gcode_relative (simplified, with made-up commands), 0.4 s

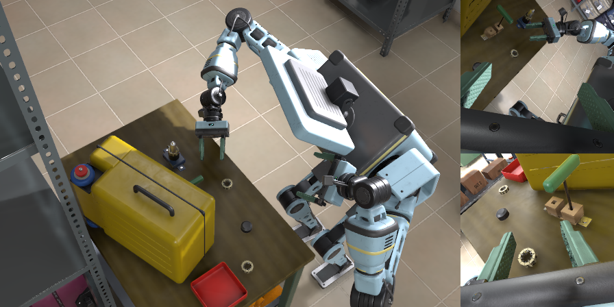R 447 -233 110, 48 78 -39, 80 -57 -15, 57. L 342 116 376, 20 -81 -55, -77 -47 42, 110. Base. Camera 1002 672 1630, -33 -48 -82, -85 53 4

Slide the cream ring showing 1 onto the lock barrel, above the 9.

T1 G91 G1 X-22.1 Y26.5 Z-36.2 A-9.0 B0.1 C13.3 S57.4
